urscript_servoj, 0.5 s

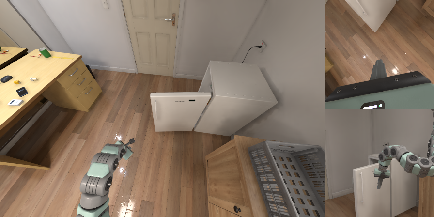R joints -48 3 -29 34 -72 -35 -149, 434 273 809, 28 5 -96, -44 -88 -18, 0. Torso joints 343. Base. Camera 290 13 1580, 55 10 -83, 18 -98 0
servoj([-0.8441, 0.0604, -0.5056, 0.5986, -1.2651, -0.6030, -2.5981])
rq_move(255)
set_torso([0.343])
set_base([0.000, 0.000, 0.0000])

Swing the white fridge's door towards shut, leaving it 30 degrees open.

servoj([-0.8421, 0.0606, -0.5053, 0.5985, -1.2643, -0.6035, -2.5997])
set_base([0.123, -0.040, -0.0699])
